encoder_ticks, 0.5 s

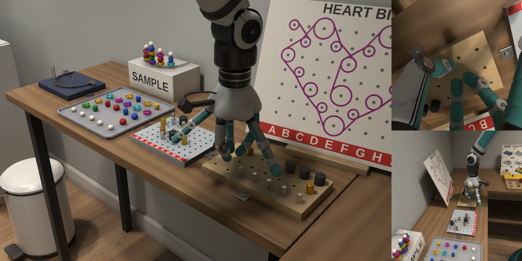R joints 12 49 95 0 35 -22, 608 -119 862, 0 0 -100, 99 16 0, 17, tips 0 -16 146, 111 -36 130, 10 14 146, -10 14 146, -112 -37 130. Torso joints 756. Base. Camera 53 -538 1280, 64 60 -47, 68 -73 -1
2190,2610,3133,2053,2447,1796,17,0,-16,146,111,-36,130,10,14,146,-10,14,146,-112,-37,130,756,0,0,2048

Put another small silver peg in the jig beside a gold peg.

2220,2645,3112,2048,2432,1766,16,0,-17,146,114,-37,128,10,13,147,-10,14,147,-114,-37,128,756,0,0,2048
